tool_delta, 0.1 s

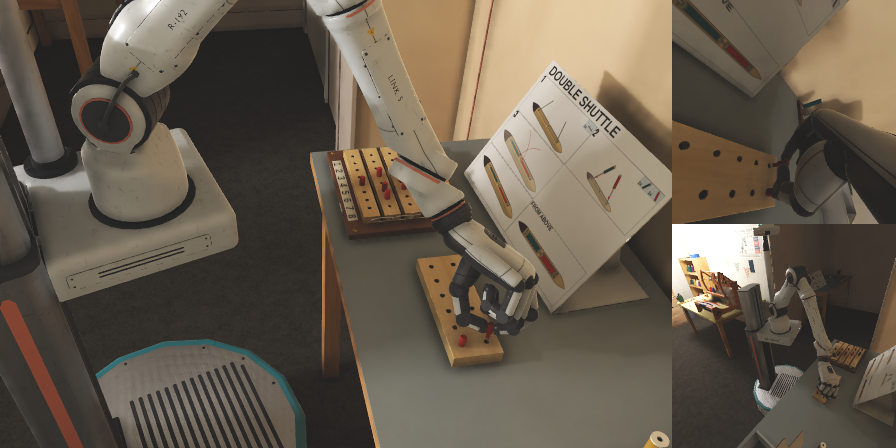R 258 785 639, -6 89 -45, 96 -7 -28, 0, tips 24 52 154, 26 79 156, 10 62 94, -14 58 83, -30 58 75. Camera 834, 1 66 76, 100 -2 0

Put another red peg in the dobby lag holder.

R489501481500500500501t501510496i502490495m500500497r500501497l500501498
